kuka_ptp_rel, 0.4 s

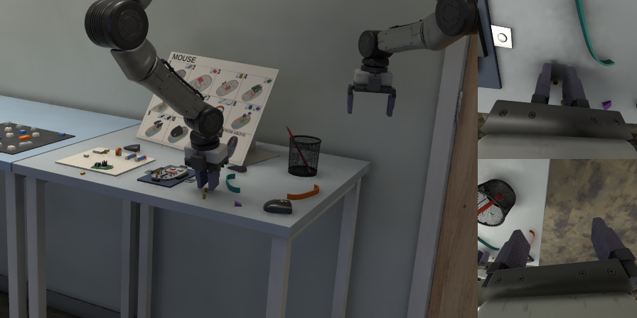R joints -57 7 2 133 5 -76 29, 54 -265 197, 0 0 -100, -43 -90 0, 94. L joints -22 37 -61 96 -11 -41 27, 44 183 23, 15 -17 -97, -74 -67 0, 20. Torso joints 701. Base. Camera -1479 734 542, 89 -37 -27, -36 -93 6

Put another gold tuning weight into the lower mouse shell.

L: PTP_REL {A1 0.03, A2 -0.05, A3 0.00, A4 -0.12, A5 0.00, A6 0.07, A7 0.00}
L: GRIP(0.4)
